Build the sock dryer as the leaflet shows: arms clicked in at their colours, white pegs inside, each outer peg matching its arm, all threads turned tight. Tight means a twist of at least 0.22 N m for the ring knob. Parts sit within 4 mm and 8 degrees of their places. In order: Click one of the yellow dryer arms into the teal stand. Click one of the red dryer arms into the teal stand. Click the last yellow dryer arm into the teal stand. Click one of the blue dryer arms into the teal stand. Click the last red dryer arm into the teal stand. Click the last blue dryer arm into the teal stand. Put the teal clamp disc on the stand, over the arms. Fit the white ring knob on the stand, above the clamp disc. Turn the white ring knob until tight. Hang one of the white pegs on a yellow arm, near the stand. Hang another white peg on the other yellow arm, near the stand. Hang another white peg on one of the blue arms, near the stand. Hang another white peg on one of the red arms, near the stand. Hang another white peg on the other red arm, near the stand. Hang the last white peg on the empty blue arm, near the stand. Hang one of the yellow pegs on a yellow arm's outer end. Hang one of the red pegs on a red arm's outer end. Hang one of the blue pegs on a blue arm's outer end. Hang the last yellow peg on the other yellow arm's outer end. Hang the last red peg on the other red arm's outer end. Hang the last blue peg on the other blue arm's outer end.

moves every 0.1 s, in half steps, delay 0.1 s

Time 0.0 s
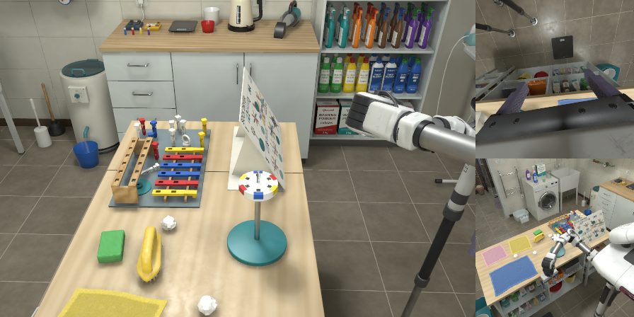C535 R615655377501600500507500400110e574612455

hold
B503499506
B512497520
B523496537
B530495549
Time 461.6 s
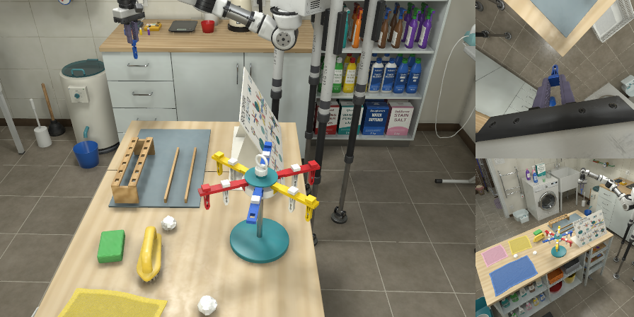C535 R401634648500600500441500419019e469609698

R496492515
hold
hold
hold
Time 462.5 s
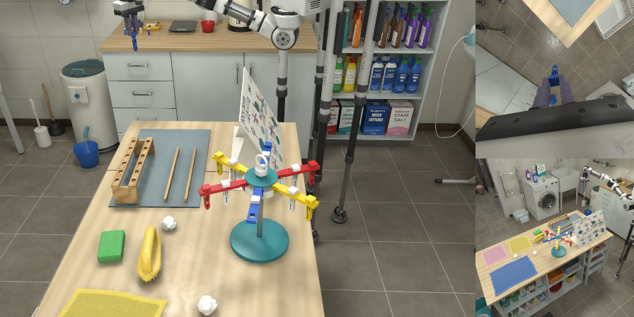C535 R400633663500600500439500420019e472608706

B486510462
B492505480
B497504494
B497507499
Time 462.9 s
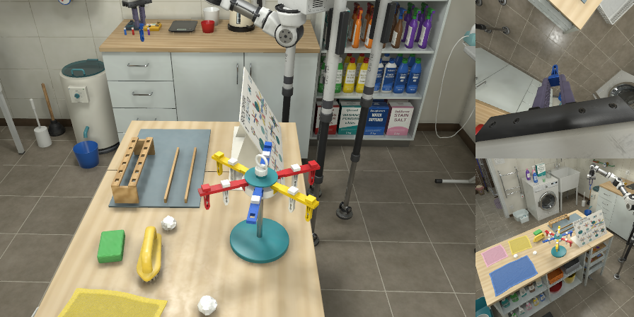C535 R402632687500600499431499428019e478608721

B494515496
B490522493
B487528491
B484533490
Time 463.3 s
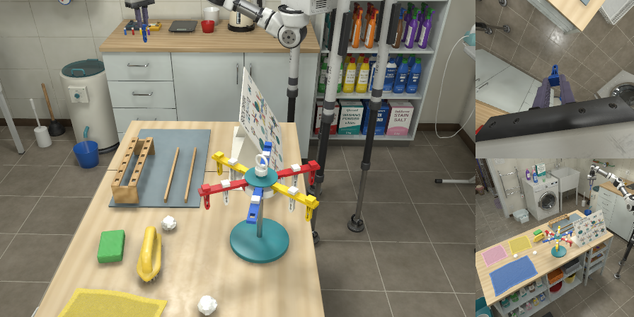C535 R406632685500600500430500428019e483608719

B483537488
B482539487
B482540487
B482540488
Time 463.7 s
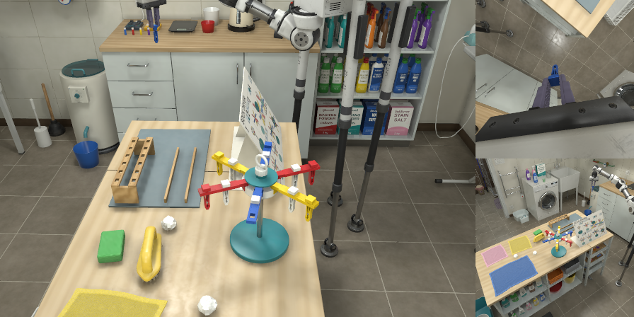C535 R419632682500600500428500431019e497608713

B482538488
B484534489
B486530490
B489525492
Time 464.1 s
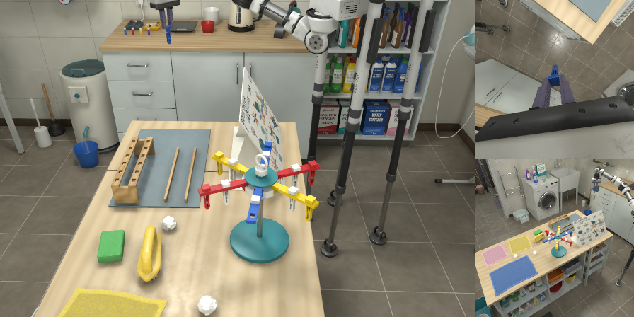C535 R432632678500600500425500434019e511608706

B491519494
B494511497
B498505499
B501503501
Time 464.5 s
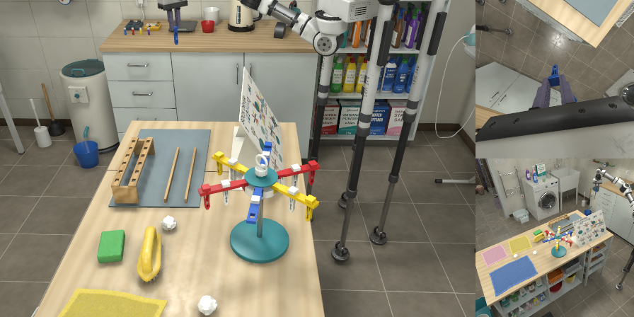C535 R439632676500600500424500435019e518608703

B503506504
B505512507
B506518509
B508523512
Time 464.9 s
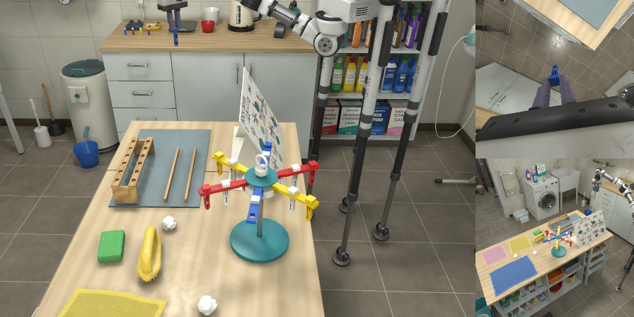C535 R439632671500600499425500434019e518608698

B509527515
B511530517
B512533518
B513537520
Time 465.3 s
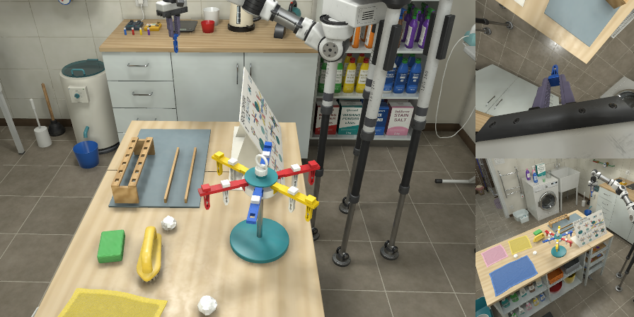C535 R441632650500600500428500431019e519608681

B514539521
B515541523
B515542524
B515543524
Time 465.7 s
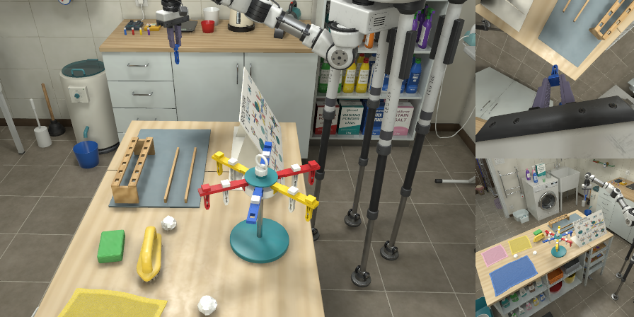C535 R446632619500600500432500427019e522608655

B515543523
B515543523
B515542523
B515540522
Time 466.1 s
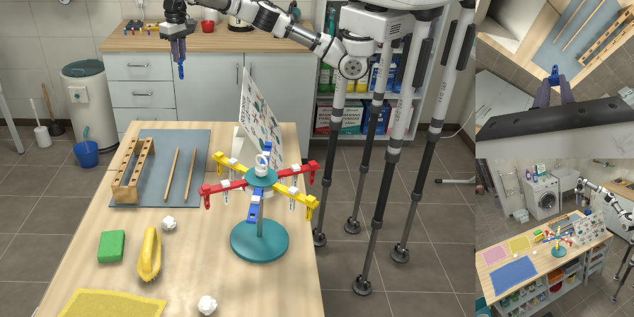C535 R454632584500600500438500422019e527608626

B514537521
B512534519
B511531517
B510527515
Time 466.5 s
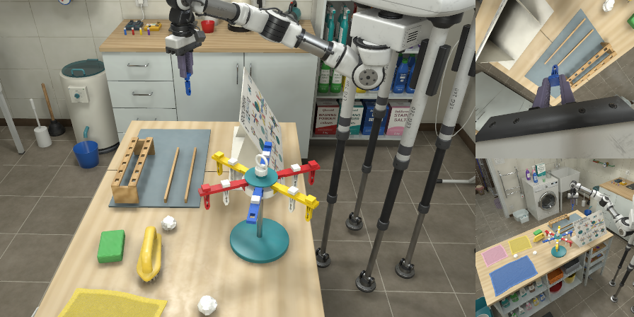C535 R462632554500600500443500418019e532608600

B508523513
B507519510
B505514508
B503508505
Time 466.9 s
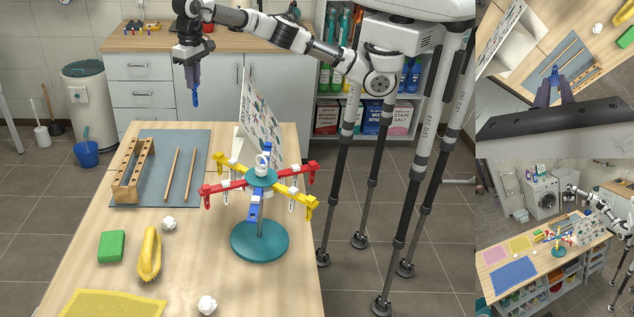C535 R469632536500600500446500416019e537608585

B502504503
B504503507
B509507521
B516512537
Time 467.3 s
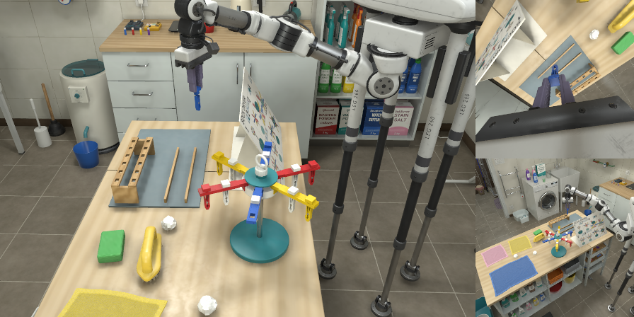C535 R471632531500600499447500415019e538608580

B522518551
B526522560
B528524565
B529523566
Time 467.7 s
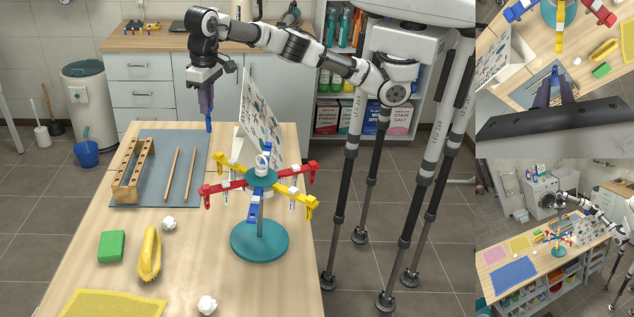C535 R483632492500600500460500408019e543608551

B527522563
B523519555
B518515543
B512509528
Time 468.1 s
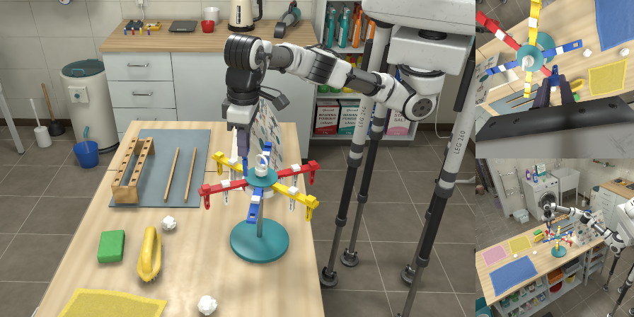C535 R507632445500600500478500402019e554608514

B505504512
hold
hold
hold
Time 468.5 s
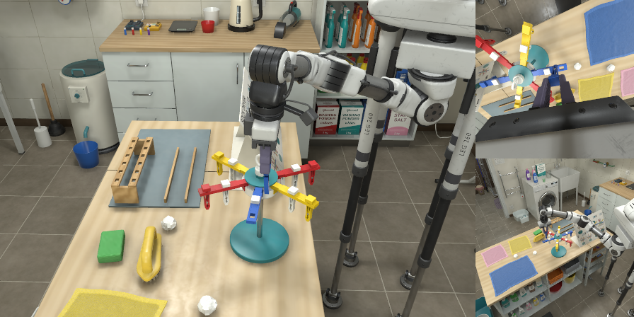C535 R515632433500600500483500401019e559608504

hold
hold
hold
hold
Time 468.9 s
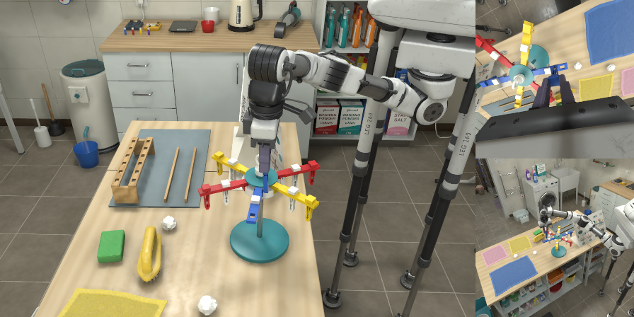C535 R515632433500600500483500401019e559608505

R496508496
R489520491
R482538486
R476552480
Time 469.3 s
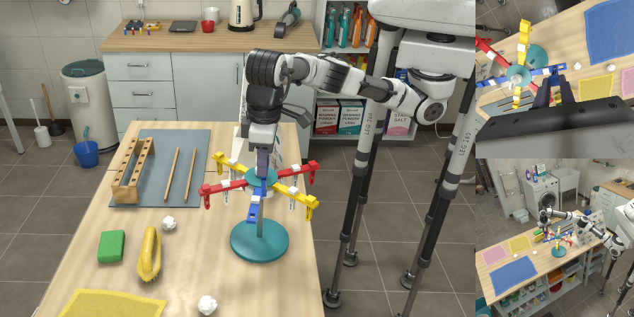C535 R513635432500600500483500401019e559609504

R480546482
R487530489500500502500
R493514495
hold
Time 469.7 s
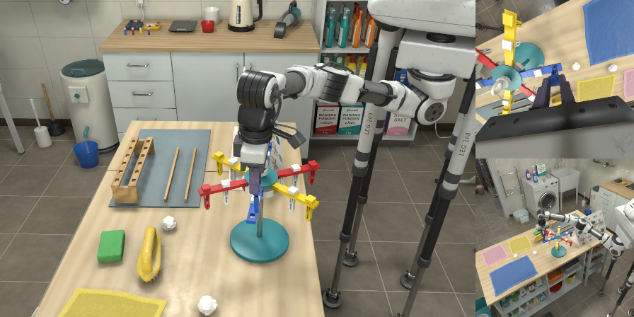C535 R510643429500600500483500401019e558613500

R500500500
hold
hold
R496504500505502506500
R492508503509502509500
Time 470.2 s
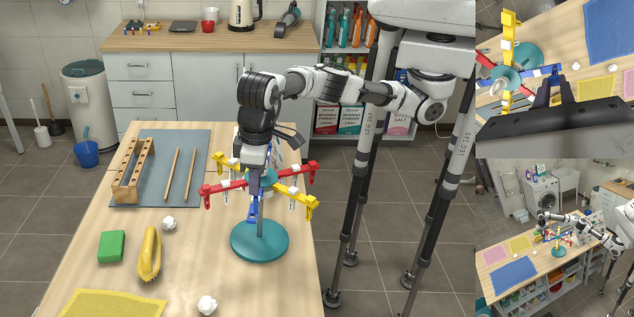C535 R509644429499600500483500402019e558613500

R494508501509502507500
R496508500505500506500
hold
R498502502
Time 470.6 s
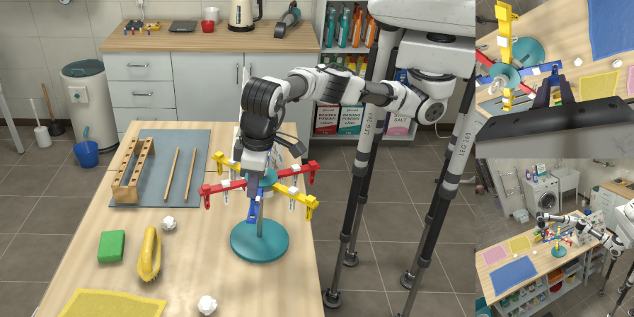C535 R508646429494600505482504402019e558613499

hold
hold
R502504500
R502510500
R500512500
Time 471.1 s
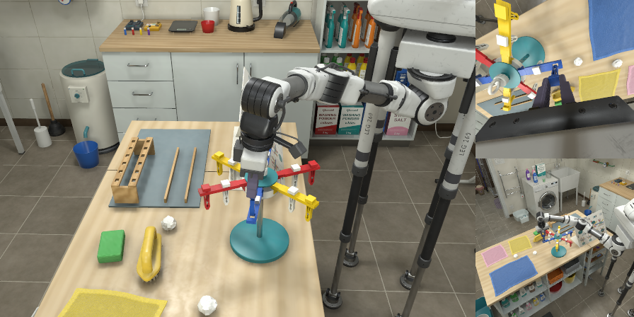C535 R508646429494600505482504402019e558614500

R500512498
R500508500
hold
hold
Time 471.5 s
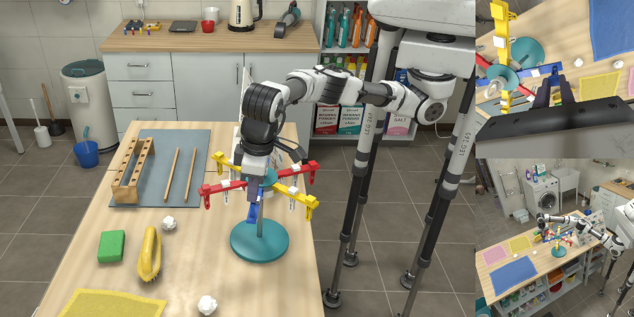C535 R508648429494600505482504402019e557615500

hold
hold
R500510500
R500520500
R498534500
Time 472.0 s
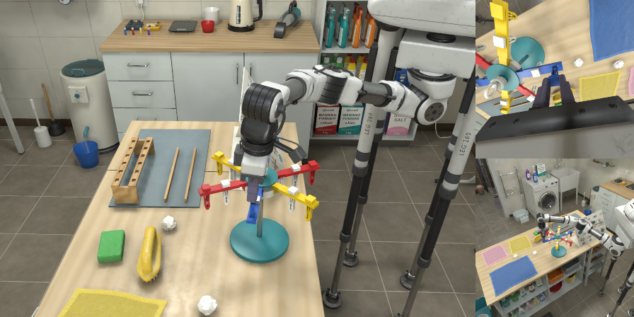C535 R508649429494600505482504402019e557615501

R500542500
R500544500
R500538500
R500530500
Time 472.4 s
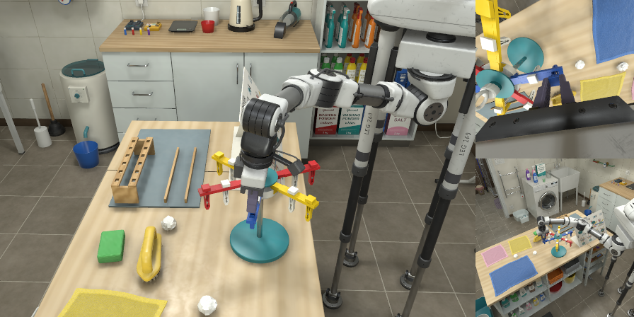C535 R508657429494600505482504402019e555619503

R500520500
R500510500
hold
hold
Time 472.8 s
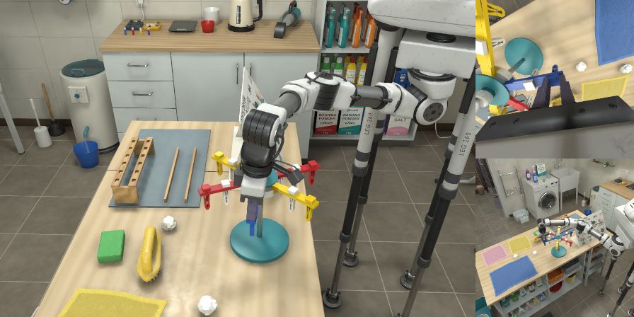C535 R508662429494600505482504402019e554621504

R500500500500500500511
hold
hold
hold
hold
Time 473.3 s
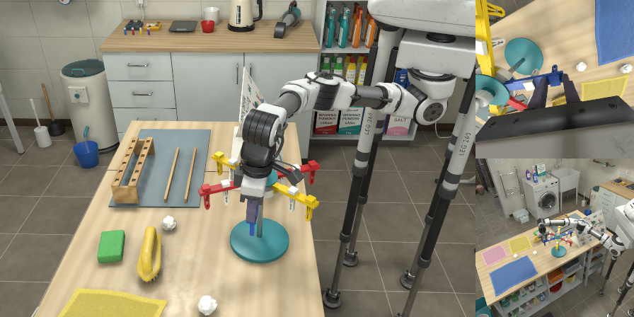C535 R508662429494600505482504402030e554621504

R500490498
R500476498
R502452500
R500432502
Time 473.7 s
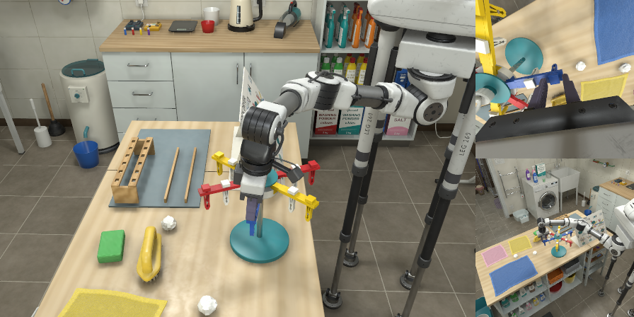C535 R508660429494600505482504402030e555620504

R500422500
R502426500
R502446500
R500466500
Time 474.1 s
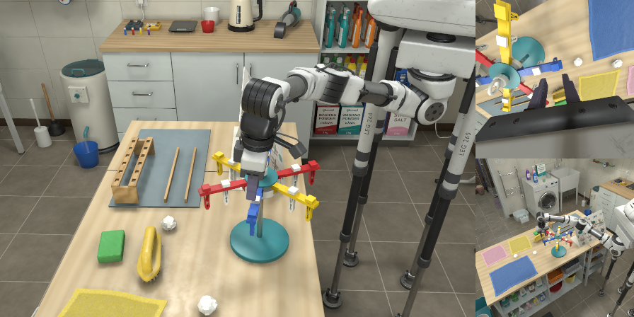C535 R508644429494600505482504402030e559613499

R498484500
hold
hold
hold
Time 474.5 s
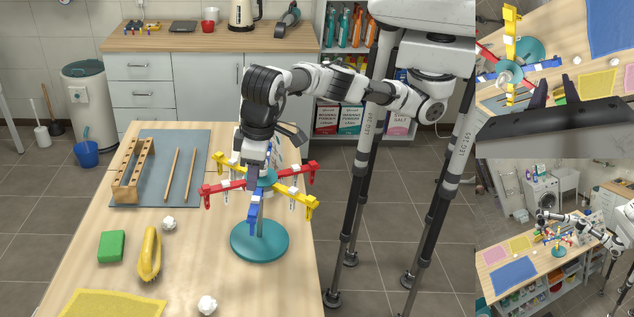C535 R508640429494600505482504402030e560611497

hold
hold
R498502500
hold
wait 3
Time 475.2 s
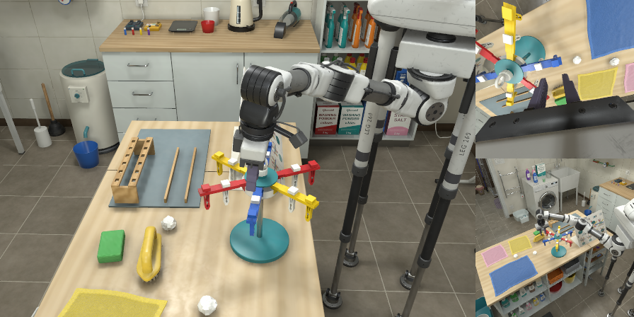C535 R508640429494600505482504402030e560611497

hold
hold
hold
hold
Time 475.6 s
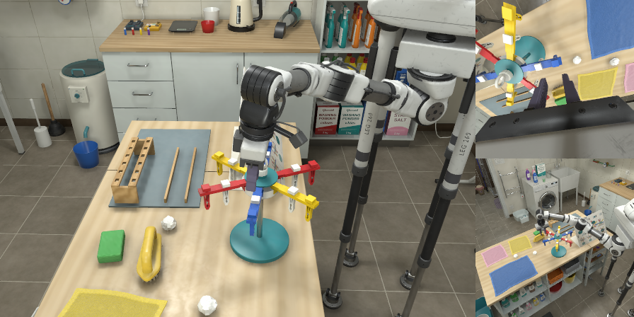C535 R508640429494600505482504402030e560611497

hold
hold
hold
hold
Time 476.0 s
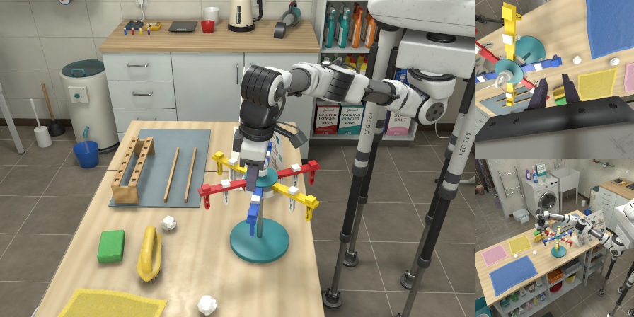C535 R508640429494600505482504402030e560611497

done
